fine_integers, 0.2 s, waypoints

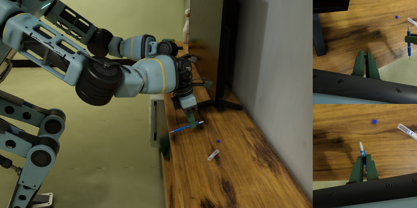R 667 -171 60, 28 2 -96, 2 -100 -1, 9. L 686 4 81, 27 -47 -84, -58 -77 25, 6. Camera 395 -1112 546, 14 91 -39, 99 -15 0
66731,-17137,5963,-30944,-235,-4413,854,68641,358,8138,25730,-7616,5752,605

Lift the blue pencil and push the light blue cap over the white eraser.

66803,-14523,6796,-30243,-3451,-6761,7,68976,929,10364,23915,-7212,5229,0
